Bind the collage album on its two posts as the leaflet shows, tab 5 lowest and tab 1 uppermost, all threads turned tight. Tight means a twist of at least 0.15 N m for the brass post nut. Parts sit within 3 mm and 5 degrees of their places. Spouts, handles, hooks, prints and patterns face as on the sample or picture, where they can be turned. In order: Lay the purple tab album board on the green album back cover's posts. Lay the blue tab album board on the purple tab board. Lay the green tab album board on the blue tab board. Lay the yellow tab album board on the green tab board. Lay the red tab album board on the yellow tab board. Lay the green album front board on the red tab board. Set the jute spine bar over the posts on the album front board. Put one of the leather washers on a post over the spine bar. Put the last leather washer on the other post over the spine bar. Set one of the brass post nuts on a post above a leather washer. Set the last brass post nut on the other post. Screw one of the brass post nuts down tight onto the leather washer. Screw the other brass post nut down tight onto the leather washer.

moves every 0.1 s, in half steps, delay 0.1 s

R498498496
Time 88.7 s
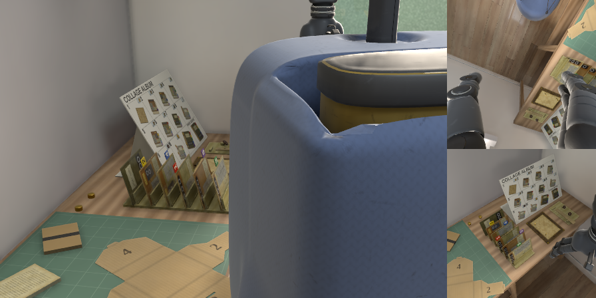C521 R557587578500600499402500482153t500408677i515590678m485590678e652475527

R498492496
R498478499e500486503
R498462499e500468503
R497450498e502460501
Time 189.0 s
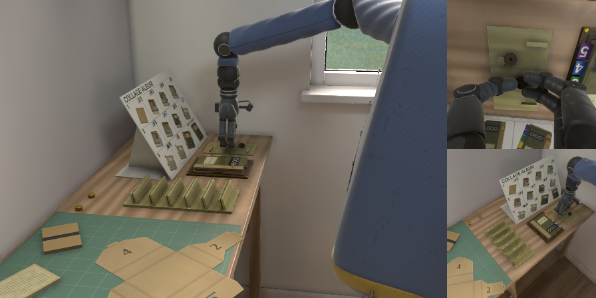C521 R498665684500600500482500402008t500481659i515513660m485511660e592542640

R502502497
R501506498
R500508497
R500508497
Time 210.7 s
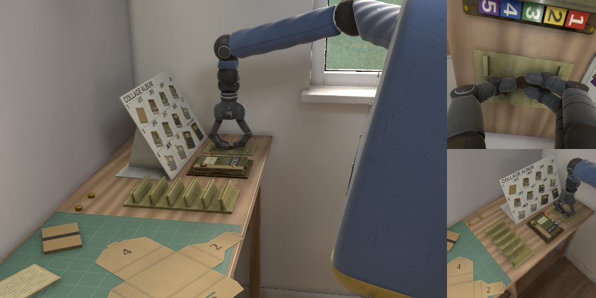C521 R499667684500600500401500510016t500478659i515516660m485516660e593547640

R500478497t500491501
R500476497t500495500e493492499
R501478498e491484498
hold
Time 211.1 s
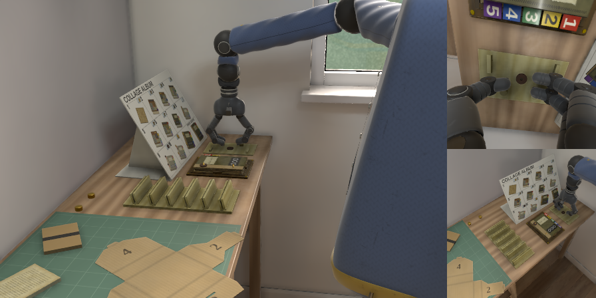C521 R499663684500600500401500510037t500469659i515528660m485529660e594545640

R501494496
hold
R500496497
hold
R500498497
R501504498
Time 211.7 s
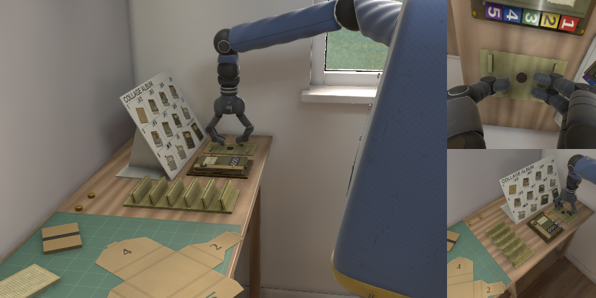C521 R499662684500600500401500510038t500469659i515529660m485529660e593543640

R501506498
R501506498
R501506498
R501506498
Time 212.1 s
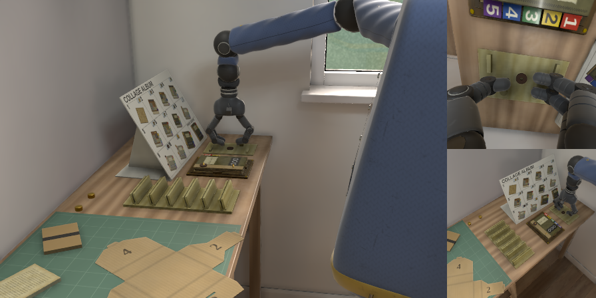C521 R499664684500600500401500510038t500469659i515529660m485529660e593544640

R501506498
R501506498
R501506498
R500504497
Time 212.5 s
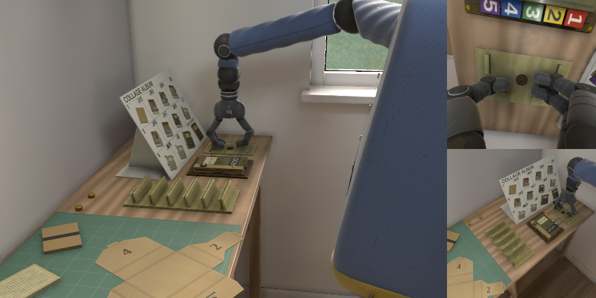C521 R499666685500600500401500510038t500469659i515529660m485529660e593546640

R501504496
R501504496
R501504498
R501496498m500501500
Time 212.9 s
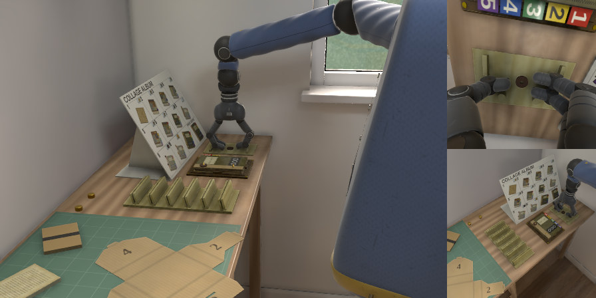C521 R499668684500600500401500510038t500469659i515529660m485529660e593546640

hold
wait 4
Rt500501500m500499500
Rt500506500i500495500m500495500
hold
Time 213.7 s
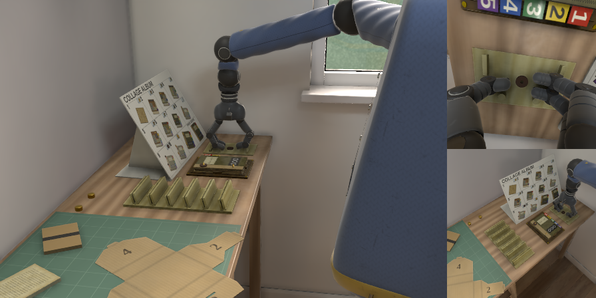C521 R499668685500600500401500510038t500469659i515529660m485529660e593547640

Rm500495500
Rt500503500i500495500m500495500
Ri500496500m500495500
Rt500502499i500496500m500495500
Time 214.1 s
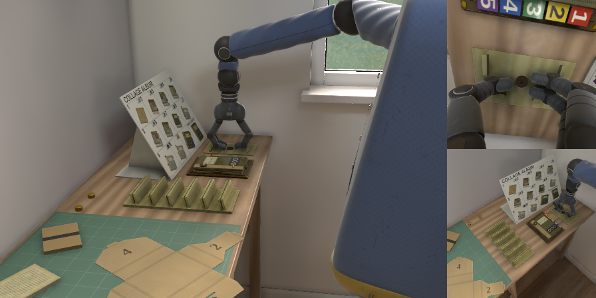C521 R499668685500600500401500510027t500475659i515524660m485524660e593547640

Rt500503499i500495500m500495500
Rt500504500m500495500
Ri500496500m500495500
Rt500504500i500495500m500495500
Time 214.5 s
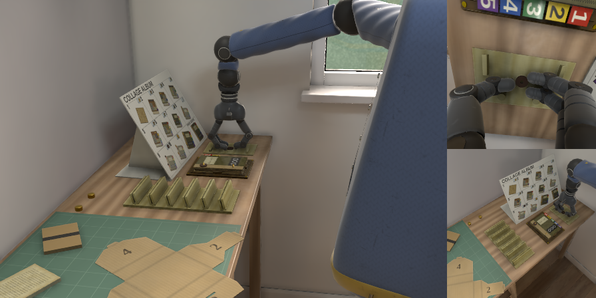C521 R499668685500600500401500510018t500478658i515518660m485518660e593547640

Rt500504500m500495500
Rt500504500i500495500m500495500
Rt500499500i500500501m500499500
Rt500501499i500499499m500499499
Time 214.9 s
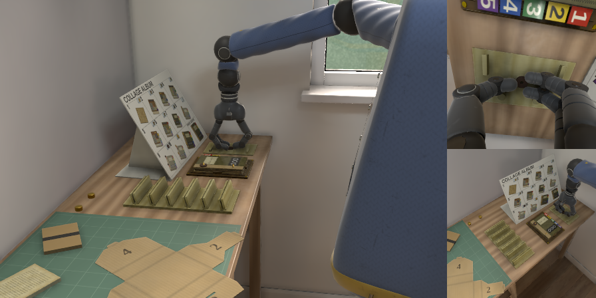C521 R499668685500600500401500510011t500481659i515515660m485514660e593546640

Rt500503497i500498498m500497498
hold
Rm500498499
Rt500504499i500497499m500497499
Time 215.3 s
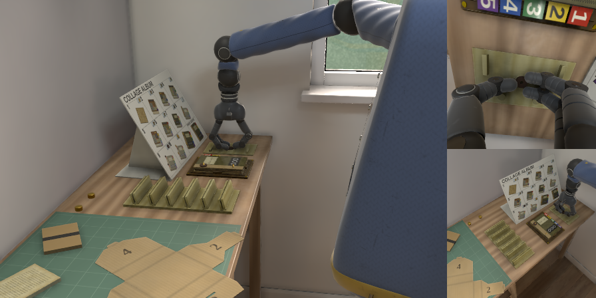C521 R499668685500600500401500510011t500481658i515515660m485513660e592547640

hold
hold
R501494496
R501484496
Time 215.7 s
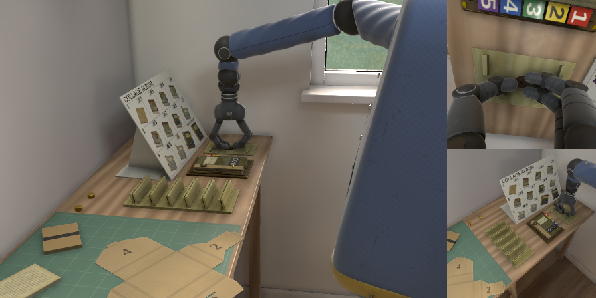C521 R499668685500600500401500510011t500481659i515515660m485513660e593547640

R499472494500498500500t500504498m500496498
R500468484500490500500
R501468470500480500500
R502470453500466500500
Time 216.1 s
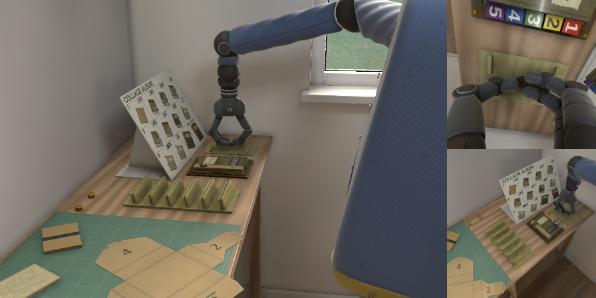C521 R499663682500600500400500505011t500481659i515515660m485513660e594545640

R502470440500456500500i500496498
R501472432500450500500t500505497m500495497
R500472429500448500500e508480499
R500474429498448499500
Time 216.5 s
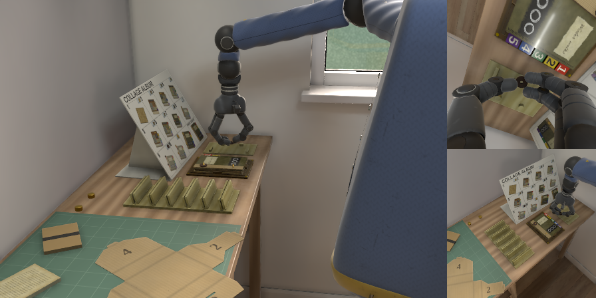C521 R499657669500600501404500471010t500481659i515515660m485513660e599541640

R500476429498448499500
R500482429498448499500
R500484429498448499500
R499486428500448500500e501488498
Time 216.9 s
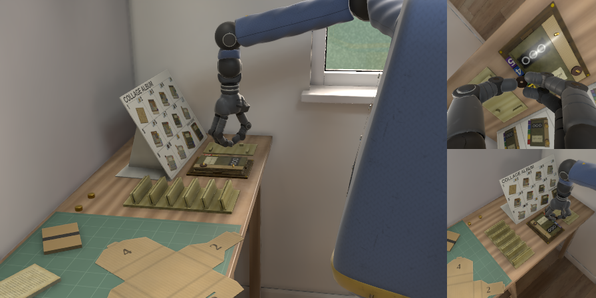C521 R500653654500600501424500436010t500481659i515515660m485513660e603537640

R499490428500448500500e498490499
R500492429498448499500e496494499
R501494432498448499500e496494499
R500496436498454499500e497498500
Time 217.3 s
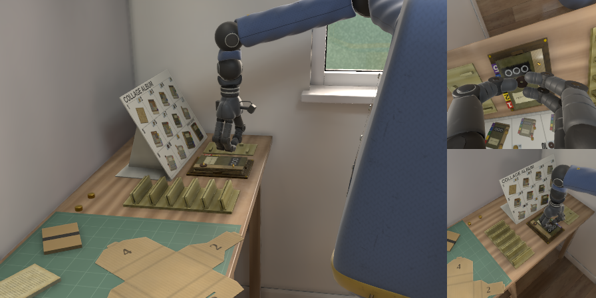C521 R500652639500600501455501411010t500481659i515515660m485513660e603534640

R499496446498462499500e493496499
R500502462498474499500
R500506477500484500500
R500510490499492502500
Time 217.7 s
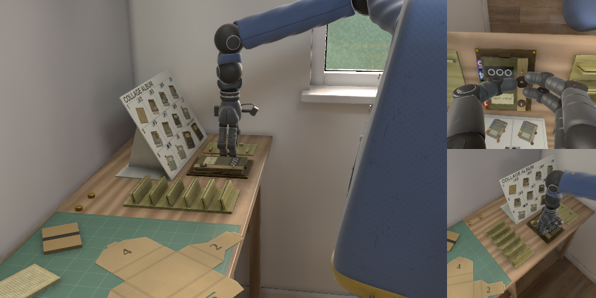C521 R500652629500600501480501402010t500481659i515515660m485513660e602532639

R501510496
R501506496
hold
hold
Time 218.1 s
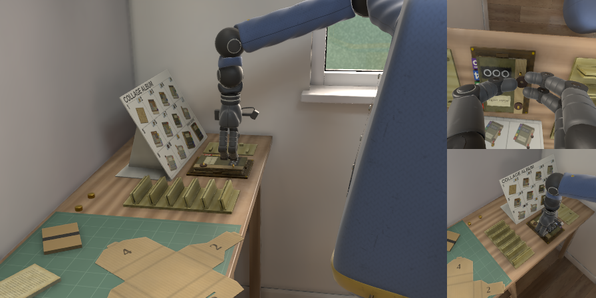C521 R500655628500600500482500402010t500481659i515515660m485513660e602534639

hold
R503498500
R503502500
R504506498501500498500
R506506499
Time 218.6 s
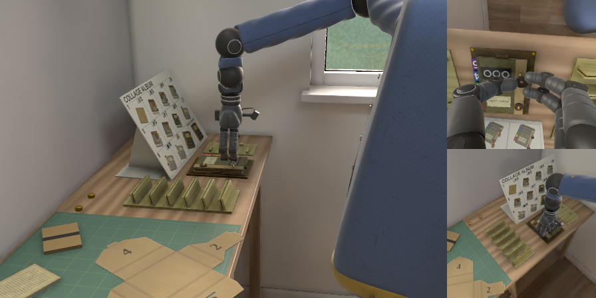C521 R500655628500600500482500402010t500481659i515515660m485513660e602534639

R504506501
R503508500
R502508497
R502508497
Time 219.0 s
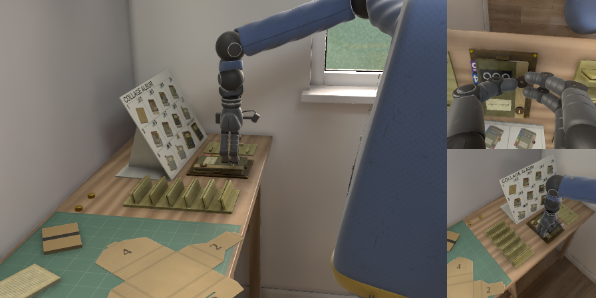C521 R501658629500600500482500402010t500481659i515515660m485513660e602535640

R501508498
R500508497i500497499
R500508497
R500506497
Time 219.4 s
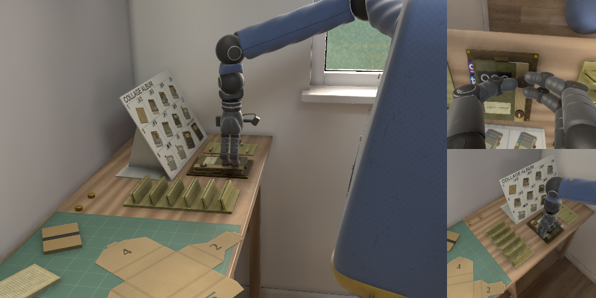C521 R501660629500600500482500402010t500481659i515515660m485513660e601536640

R501506498
R501508498
R501508496t500504498i500498500
R501504496
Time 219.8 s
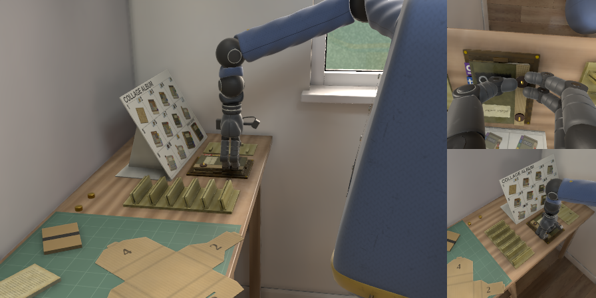C521 R501663629500600500482500402010t500481659i515515661m485513660e601537640

R500502497
hold
R501496498i500497499
Rt500505498
Rt500505497m500494496
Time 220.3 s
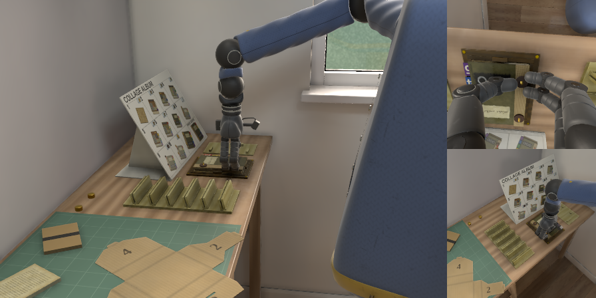C521 R501663629500600500482500402010t500481659i515515661m485513660e601538640

hold
R501498496
hold
Rt500504498i500498499m500496498
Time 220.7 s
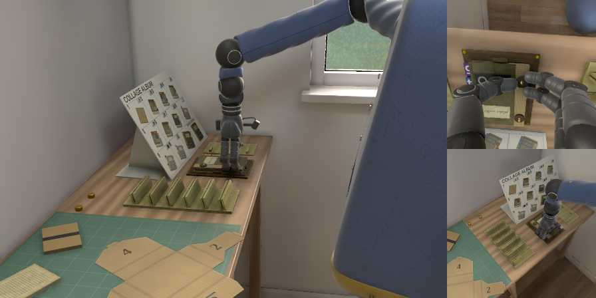C521 R501663629500600500482500402010t500481659i515514661m485513660e601538640

R501496498t500501499i500499499m500499499
Rt500499500i500501500m500501500
R500494497t500498500i500502500m500502500
R500492497t500496500i500504500m500504500
R501482496t500491500i500510500m500511500
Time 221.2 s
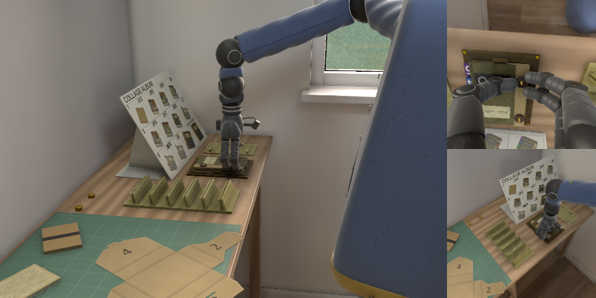C521 R501663629500600500482500402012t500480659i515515661m485514660e601538640

R501470496t500488501i500514499m500515500
R500466497t500492501m500512500
R498470499t500496500
R501482498i500502500
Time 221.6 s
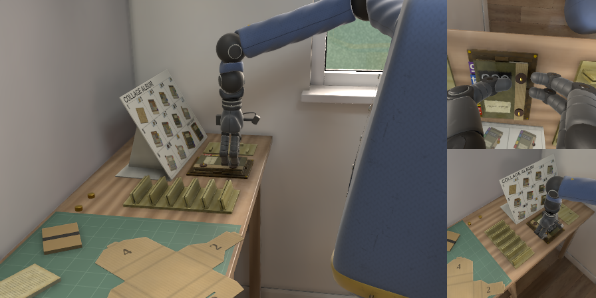C521 R501658628500600500482500402035t500470659i515527660m485527660e602536640

Rt500500499
hold
hold
R487494487t500501500e480490499
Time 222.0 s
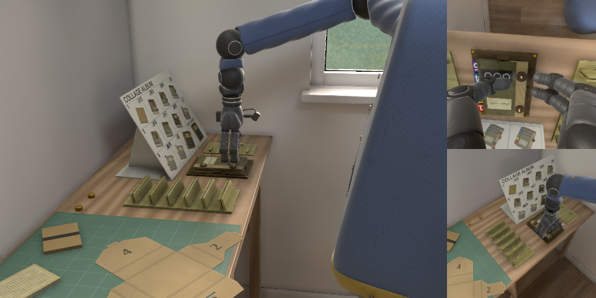C521 R501656629500600500482500402038t500469658i515529660m485529660e603535640

R469490475t500503499i500498499m500498499
R447488461t500501500i500499500m500499500
R434488448t500502500i500498500m500498500
R422482441t500503499i500497499m500497499
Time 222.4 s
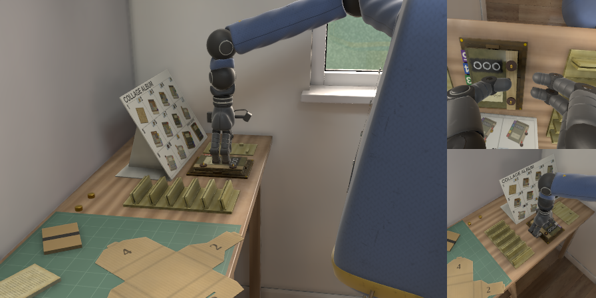C521 R492655622500600500482500402035t500471658i515528660m485528660e595533639

R417482437t500504499i500496499m500496499e411488483
R417482437t500499500i500500501m500500501e409484479
R414480437t500498501i500501501m500501501e407468472
R416482436m500502501e408466468
